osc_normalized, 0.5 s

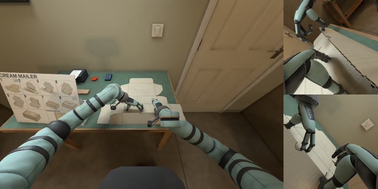R 467 -76 68, 30 4 -95, 94 16 31, 39, tips 14 4 95, 12 75 98, 5 37 62. L 494 50 12, 1 -4 -100, 0 100 -4, 81, tips 13 11 103, 18 -89 104, 4 -92 105. Base. Head 0 40. Camera 147 0 553, 67 0 -74, 0 -100 0

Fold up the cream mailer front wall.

[-0.257, -0.271, 0.167, -0.227, 0.083, 0.605, -0.45, 0.008, -0.040, 0.014, 0.002, 0.058, 0.000, 0.000, 0.000, 0.000, 0.000, -0.003, 0.001, 0.000, 0.000, 0.000, -0.85, 0.000, -0.007, 0.000, 0.000, 0.000, 0.000, -0.005, 0.007, 0.000, 0.000, 0.000, 0.000, 0.000, 0.000]
